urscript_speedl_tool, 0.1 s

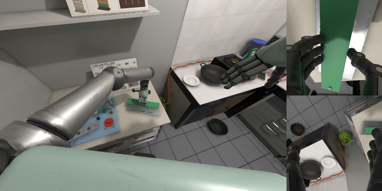R 376 247 243, 0 100 0, -99 0 10, 126, tips 0 -75 145, 23 74 147, 0 74 147, -23 74 147. L -1 701 452, -4 97 -23, 17 24 96, 43, tips 0 33 145, 23 -28 147, 0 -28 147, -23 -28 147. Base. Camera 1607, 0 80 60, 100 0 0

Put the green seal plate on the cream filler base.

speedl(in_tool([0.000, 0.000, 0.000, 0.00, 0.00, 0.00]), a=5) # right
rq_move(0) # right
set_thumb([0.000, 0.000, 0.000]) # right
set_index([0.000, 0.000, 0.000]) # right
set_middle([0.000, 0.000, 0.000]) # right
set_ring([0.000, 0.000, 0.000]) # right
speedl(in_tool([-0.011, -0.010, 0.037, 0.00, 0.00, 0.00]), a=5) # left
rq_move(198) # left
set_thumb([0.000, 0.000, 0.000]) # left
set_index([0.000, 0.000, 0.000]) # left
set_middle([0.000, 0.000, 0.000]) # left
set_ring([0.000, 0.000, 0.000]) # left
set_base([0.000, 0.000, 0.00])
